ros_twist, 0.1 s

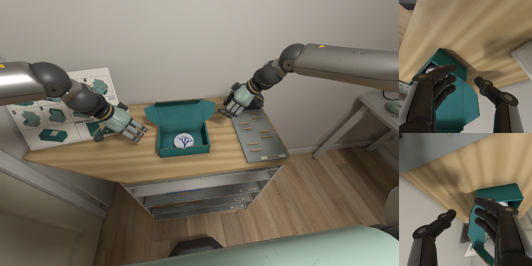R 644 -201 144, 29 49 -82, -94 30 -15, 35, tips 0 -27 145, 23 25 147, 0 25 147, -23 25 146. L 576 179 131, 25 -31 -92, 74 67 -2, 34, tips 0 27 145, 23 -25 147, 0 -25 147, -23 -26 146. Base. Head -8 50. Camera 133 -12 609, 63 -9 -77, -14 -99 0

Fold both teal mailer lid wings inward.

right_twist: {linear: {x: -0.006, y: 0.001, z: 0.000}, angular: {x: 0.00, y: 0.00, z: 0.00}}
right_gripper: {position: 0.035}
right_thumb: {thumb_x: 0.000, thumb_y: 0.000, thumb_z: 0.000}
right_index: {index_x: 0.000, index_y: 0.000, index_z: 0.000}
right_middle: {middle_x: 0.000, middle_y: 0.000, middle_z: 0.000}
right_ring: {ring_x: 0.000, ring_y: 0.000, ring_z: 0.000}
left_twist: {linear: {x: 0.075, y: 0.070, z: 0.037}, angular: {x: -0.10, y: -0.48, z: -0.97}}
left_gripper: {position: 0.035}
left_thumb: {thumb_x: 0.000, thumb_y: 0.000, thumb_z: 0.000}
left_index: {index_x: 0.000, index_y: 0.000, index_z: 0.000}
left_middle: {middle_x: 0.000, middle_y: 0.000, middle_z: 0.000}
left_ring: {ring_x: 0.000, ring_y: 0.000, ring_z: 0.000}
cmd_vel: {linear: {x: 0.000, y: 0.000}, angular: {z: 0.00}}
head: {pan: 0.00, tilt: 0.00}
